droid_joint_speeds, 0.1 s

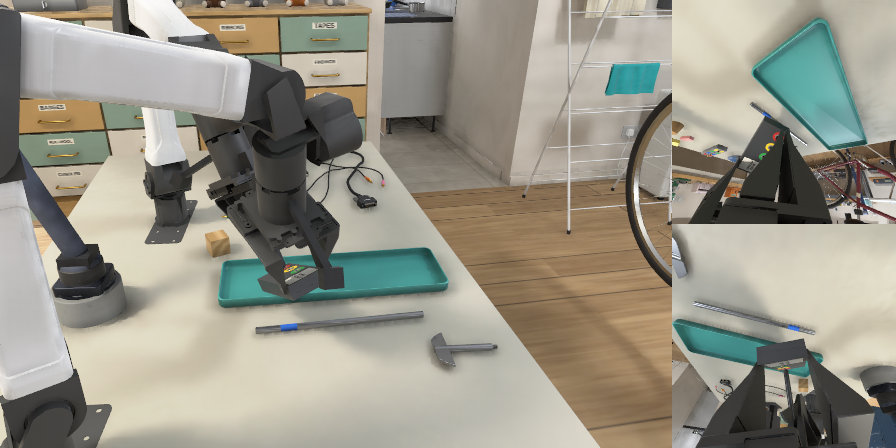R joints 32 2 103 64 71 -87, 328 -115 119, -2 38 -93, -86 -48 -17, 54. L joints 59 -1 109 46 99 14, 248 21 112, 36 -29 -89, 68 74 3, 3. Camera 334 -670 477, 6 89 -46, 100 -7 0

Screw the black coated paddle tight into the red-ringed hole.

[0.00, 0.00, 0.00, 0.02, 0.00, -0.01, 0.42, 0.00, 0.00, 0.00, 0.00, 0.00, -2.26, 1.00]
